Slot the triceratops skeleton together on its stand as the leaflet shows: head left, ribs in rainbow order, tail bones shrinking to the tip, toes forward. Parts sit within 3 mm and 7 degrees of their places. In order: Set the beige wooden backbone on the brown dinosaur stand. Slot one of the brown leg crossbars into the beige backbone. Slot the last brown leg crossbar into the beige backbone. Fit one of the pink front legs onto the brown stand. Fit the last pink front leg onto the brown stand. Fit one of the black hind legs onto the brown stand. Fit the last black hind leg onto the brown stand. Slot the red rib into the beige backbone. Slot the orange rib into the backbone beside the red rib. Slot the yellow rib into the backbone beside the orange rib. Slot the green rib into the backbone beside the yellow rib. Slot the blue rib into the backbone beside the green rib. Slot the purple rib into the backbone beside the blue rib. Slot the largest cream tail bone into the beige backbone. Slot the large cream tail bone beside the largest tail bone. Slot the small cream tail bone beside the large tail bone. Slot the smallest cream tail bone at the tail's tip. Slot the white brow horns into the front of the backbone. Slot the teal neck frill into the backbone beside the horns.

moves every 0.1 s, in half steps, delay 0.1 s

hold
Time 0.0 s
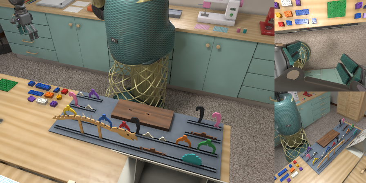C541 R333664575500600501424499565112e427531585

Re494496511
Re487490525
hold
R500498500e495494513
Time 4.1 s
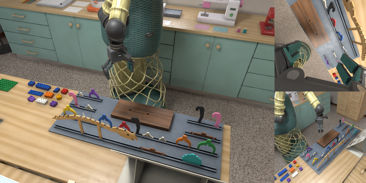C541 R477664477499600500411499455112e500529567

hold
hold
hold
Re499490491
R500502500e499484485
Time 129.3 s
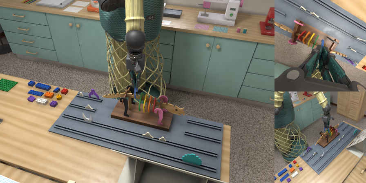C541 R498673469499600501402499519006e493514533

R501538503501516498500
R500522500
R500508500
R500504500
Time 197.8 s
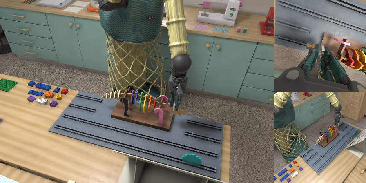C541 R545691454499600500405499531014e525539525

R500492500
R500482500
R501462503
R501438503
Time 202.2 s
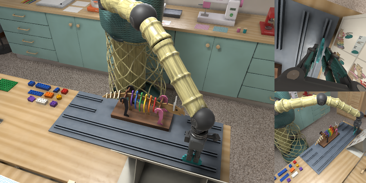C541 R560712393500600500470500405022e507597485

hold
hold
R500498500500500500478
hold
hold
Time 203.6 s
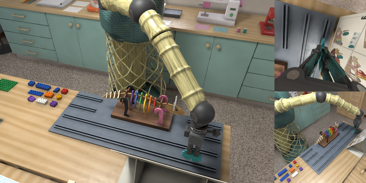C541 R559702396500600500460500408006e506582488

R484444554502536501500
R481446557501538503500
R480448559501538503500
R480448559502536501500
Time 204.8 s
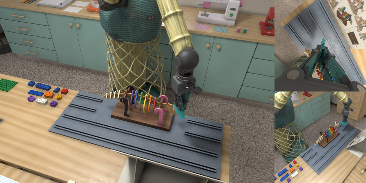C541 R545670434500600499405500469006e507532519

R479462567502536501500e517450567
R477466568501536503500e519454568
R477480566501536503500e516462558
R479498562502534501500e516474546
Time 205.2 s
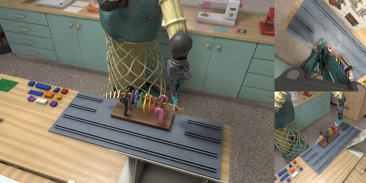C541 R540662448500600499400500496006e510522533

R484528547502534501500
R490554528502534501500
R495564513502530501500
R499560504500524500500
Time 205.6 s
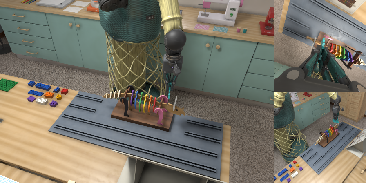C541 R537667457500600500402500519006e514522536

R497540501500514500500
R499522502500506500500
R499510502
hold
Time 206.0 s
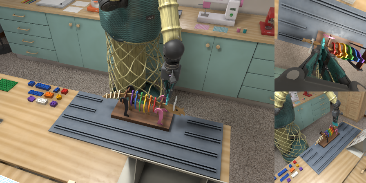C541 R537677457499600501405499530006e517527532

R500500500
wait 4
R500502500
R501506498497502501500
R499508497496502501500
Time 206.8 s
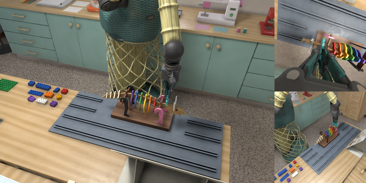C541 R537678457499600500405499530006e517527532

R501508498
R500508500
R500508500
R500510500
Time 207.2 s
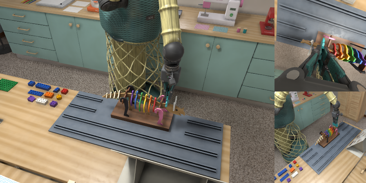C541 R537680457499600499405500531006e519528531

R499510502
R499508502
R500508500
R502510501
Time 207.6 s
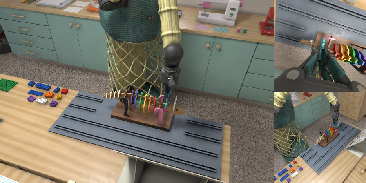C541 R536682457499600498405500531006e519530530

R502510501
R500508500
R500508500
R500508500
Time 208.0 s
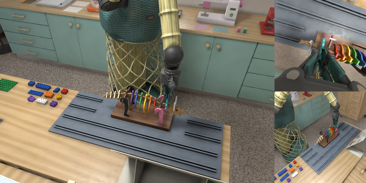C541 R537684457499600499405499531006e519531529

hold
hold
hold
R499498502500500500510
R499500502500500500506
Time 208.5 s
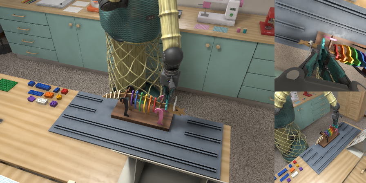C541 R537685457499600499405500531006e519531529

R500500500
hold
R500492500
R500482500
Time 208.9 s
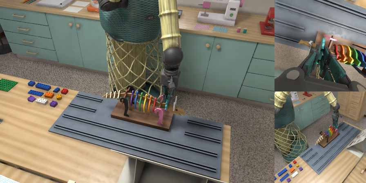C541 R536685457499600499405500531012e519531529

R499466502
R499450502
R487446506
R466458512
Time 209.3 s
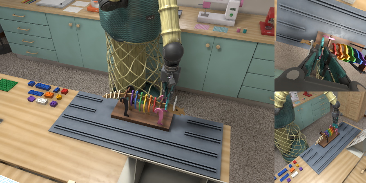C541 R536676457499600498405500531012e517525534

R440476520
R417492527
R405500531501500498500
R402504534
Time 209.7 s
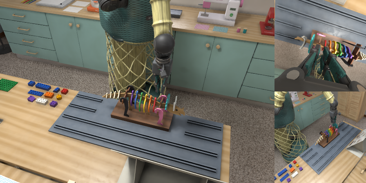C541 R522672462500600498405500531012e506518535

R400506533
R400510533501500498500
R405514531
R409518530
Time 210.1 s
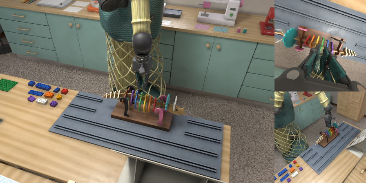C541 R500674469502600499405502531012e489513532

R426522525
R447530518502500501500
R469530511
R486524504
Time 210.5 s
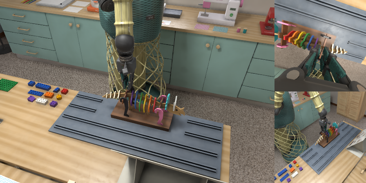C541 R486679474502600499405502531012e480514527

R497514501
hold
R502502501
hold
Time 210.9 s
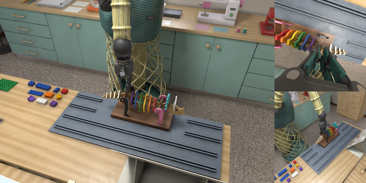C541 R485682474502600500405502531012e480516526

hold
hold
hold
R502508501
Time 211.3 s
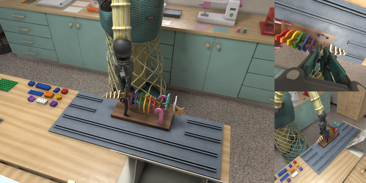C541 R485682474502600500405502531012e480516525

R504520501
R504526501
R503526499499502497500
R502520501
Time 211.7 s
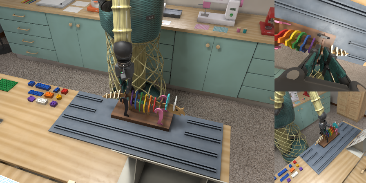C541 R485687474502600500405502531012e480519521

R500510500500500500500
hold
R502500501
R499500502500500500488
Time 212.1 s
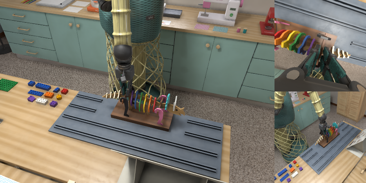C541 R485689474502600500405502532012e480520520

hold
R500500500
hold
hold
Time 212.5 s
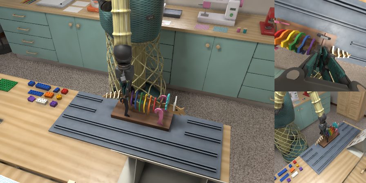C541 R485689474502600500405502532006e480520520

hold
R500500500498500499510
R500500500498500499504
R500494500500500500500
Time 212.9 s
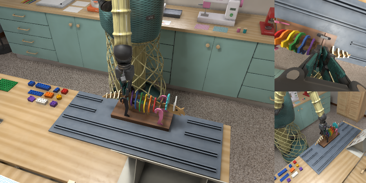C541 R485689474502600499405502532013e480520520

R499484502
R501466504
R502442507
R505424516
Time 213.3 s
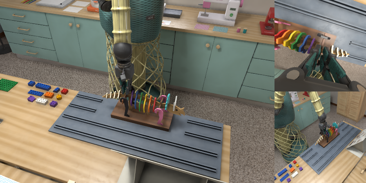C541 R485685474502600499405502532010e480517523

R511412525
R511412529
R509424529
R509440524502500501540
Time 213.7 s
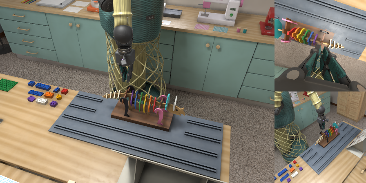C541 R487665480502600499405503532010e481504544

R508456520
R506478515
R504498508
R501508503
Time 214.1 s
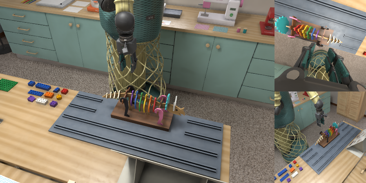C541 R488658484502600499405502532050e481500551

hold
R500502500
hold
hold
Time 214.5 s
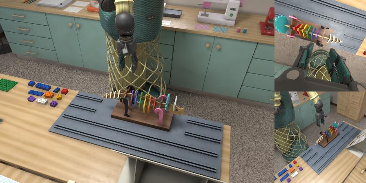C541 R488659484502600499405502532050e481501550

R503490499500500500463
R505480498
R520486490
R539502479
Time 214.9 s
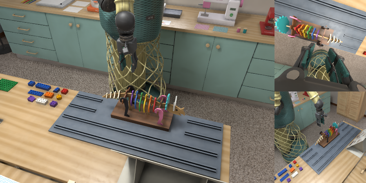C541 R489656483502600499405502532022e482500552

R558524465
R570540456
R577548454
R579552455498500499500
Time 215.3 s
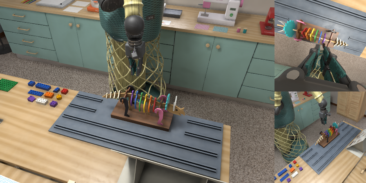C541 R502662475502600500405502532013e493508543

R579556455
R577558454
R574558458499500497500
R564556463
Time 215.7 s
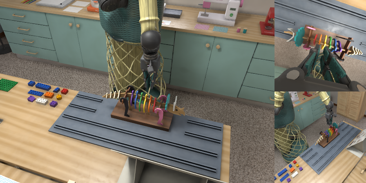C541 R517673466501600500405501532013e503517535

R548552472
R532548481
R516534491
R505520498
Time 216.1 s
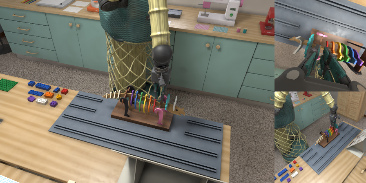C541 R528685460502600499405502532013e510527526

R500508500
R499504502498500499500
hold
hold
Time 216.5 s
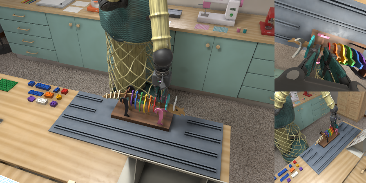C541 R528688460502600499405503532013e511529524

hold
R500510500
R500520500498500499500
R501526498
